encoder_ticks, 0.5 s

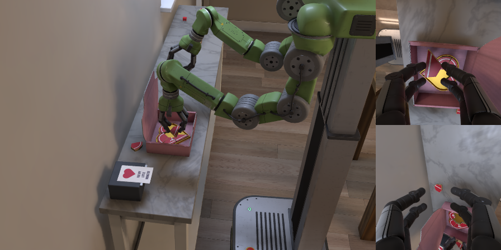R joints 12 -35 77 79 152 114 -43, 521 -253 184, 48 6 -87, -87 10 -48, 50, tips 18 -33 147, 18 33 147, -18 33 147, -18 -33 146. L joints -18 2 47 65 117 152 -45, 508 61 101, -1 0 -100, 100 1 -1, 29, tips 18 13 151, 18 -32 146, -18 -34 146, -18 13 147. Torso joints 768. Base. Camera 321 1313 1154, 8 -77 -64, -100 -10 0
2189,1654,2929,2941,3773,3349,1563,50,18,-33,147,18,33,147,-18,33,147,-18,-33,146,1847,2066,2583,2791,3379,3772,1538,29,18,13,151,18,-32,146,-18,-34,146,-18,13,147,768,0,0,2048

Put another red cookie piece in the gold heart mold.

2189,1654,2929,2942,3774,3349,1563,50,18,-33,147,18,33,147,-18,33,147,-18,-33,146,1779,2161,2431,2860,3356,3795,2004,14,18,9,149,18,-23,145,-18,-34,146,-18,13,147,768,0,0,2048
